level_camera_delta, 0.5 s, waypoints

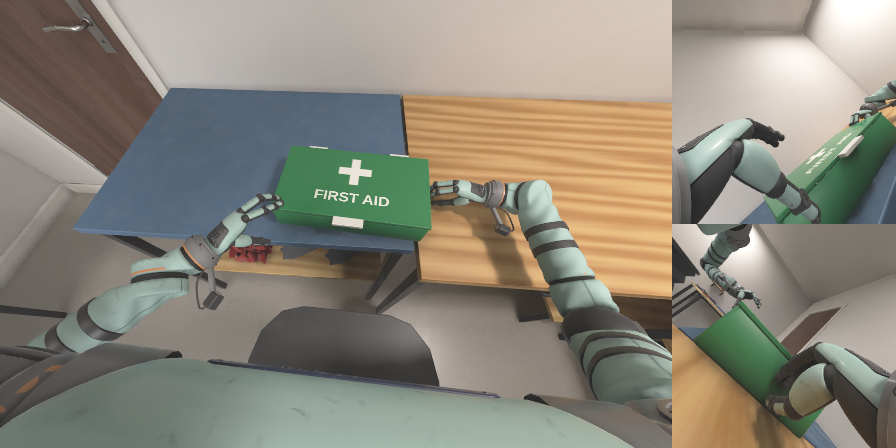R 242 486 329, -70 69 17, -67 -72 16, 18, tips 13 23 104, 18 55 105, 3 53 104. L -135 394 213, 64 62 46, -37 77 -52, 81, tips 12 10 103, 18 -88 105, 4 -89 106. Base. Head 6 54. Camera 1341, -1 88 47, 100 2 0

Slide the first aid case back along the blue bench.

R484501504500496499505t500500500i500501500m501510502 L498500500501499499500t500500501i500499500m500500500 B500500500
